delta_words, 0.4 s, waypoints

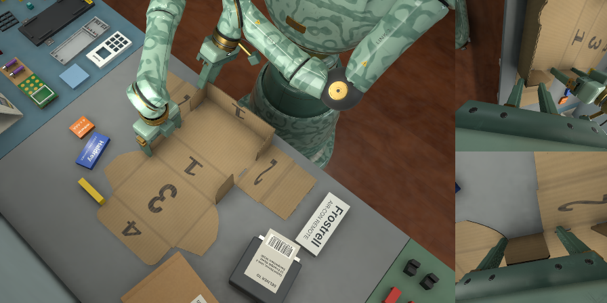R -163 920 457, 0 100 0, 64 0 77, 99. L -49 854 590, -37 88 -30, -58 -47 -67, 29. Base. Camera 935, 1 91 41, 100 -1 0

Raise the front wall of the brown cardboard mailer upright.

R down 8 away 1 tipaway 0 open 1 L right 12 down 17 near 18 tipaway 17 cw 4 tipright 3 close 7 B500500500
